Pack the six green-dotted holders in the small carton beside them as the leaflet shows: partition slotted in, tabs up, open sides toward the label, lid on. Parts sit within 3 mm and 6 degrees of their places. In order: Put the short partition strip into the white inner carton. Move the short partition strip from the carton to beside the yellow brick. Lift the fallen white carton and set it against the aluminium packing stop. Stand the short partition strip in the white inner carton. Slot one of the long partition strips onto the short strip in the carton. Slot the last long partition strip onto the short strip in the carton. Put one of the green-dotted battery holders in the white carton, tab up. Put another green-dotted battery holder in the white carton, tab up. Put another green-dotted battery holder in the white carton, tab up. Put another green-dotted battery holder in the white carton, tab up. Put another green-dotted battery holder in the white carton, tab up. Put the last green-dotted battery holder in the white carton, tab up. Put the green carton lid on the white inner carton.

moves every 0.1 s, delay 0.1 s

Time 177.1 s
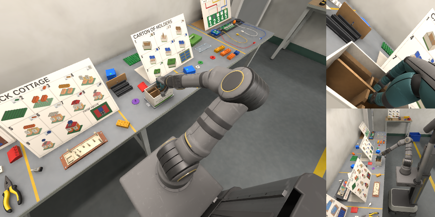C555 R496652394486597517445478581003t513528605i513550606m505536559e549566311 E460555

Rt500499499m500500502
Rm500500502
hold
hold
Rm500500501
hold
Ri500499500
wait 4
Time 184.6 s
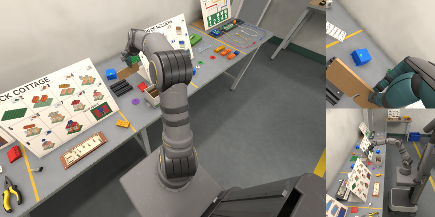C555 R462622405500600501435499576000t513531605i514543605m505537558e508555315 E460555

R571505471
R570510471
R567515472
R559516475
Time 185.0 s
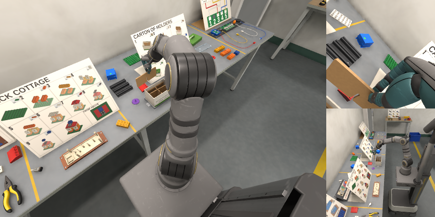C555 R487625394500600501435499576000t513531605i514543605m505537558e515550304 E460555

R546514481
R530510488
R516506494
hold
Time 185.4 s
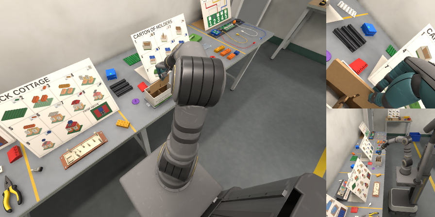C555 R499629389500600501435499576000t513531605i514543605m505537558e516549300 E460555

R501500500
hold
hold
hold
R499504502500504501500
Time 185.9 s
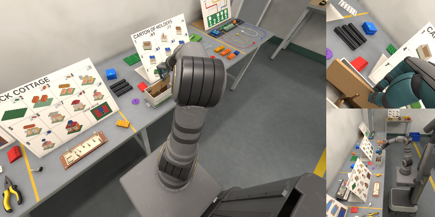C555 R500629389500600500435500576000t513531605i514543605m505537558e517549300 E460555

R498508503500506502500
R498517502500506502500
R499525501
R499532501
